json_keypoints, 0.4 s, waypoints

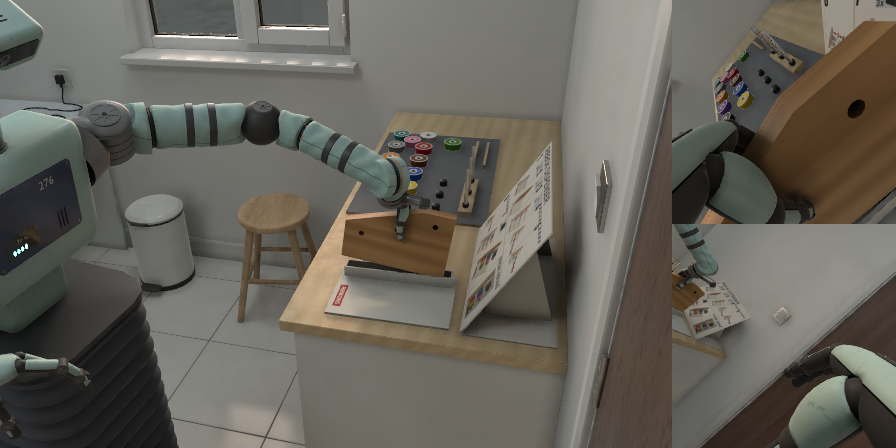R 398 -302 340, 35 35 -87, 61 61 50, 81, tips 13 -10 103, 18 89 104, 3 90 105. L 563 524 127, 0 -4 -100, 12 -99 4, 19, tips 14 -22 105, 19 -53 106, 3 -53 105. Base. Camera 931 -651 875, -35 79 -51, 92 39 -5
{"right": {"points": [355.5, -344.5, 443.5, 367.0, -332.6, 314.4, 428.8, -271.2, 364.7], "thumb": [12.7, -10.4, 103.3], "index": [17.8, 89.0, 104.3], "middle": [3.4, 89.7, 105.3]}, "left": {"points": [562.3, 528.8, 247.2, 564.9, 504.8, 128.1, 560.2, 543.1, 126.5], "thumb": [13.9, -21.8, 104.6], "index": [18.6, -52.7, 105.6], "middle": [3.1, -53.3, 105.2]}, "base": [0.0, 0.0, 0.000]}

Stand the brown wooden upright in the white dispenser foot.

{"right": {"points": [355.2, -344.7, 443.5, 366.8, -332.7, 314.4, 428.5, -271.3, 364.8], "thumb": [12.6, -10.3, 103.3], "middle": [3.4, 89.6, 105.3]}, "left": {"points": [562.5, 520.0, 248.0, 564.1, 506.3, 128.2, 561.4, 529.9, 127.9], "thumb": [14.9, -41.8, 97.6], "index": [17.3, -38.3, 100.4], "middle": [4.1, -45.3, 101.2]}, "base": [0.0, -0.2, 0.000]}
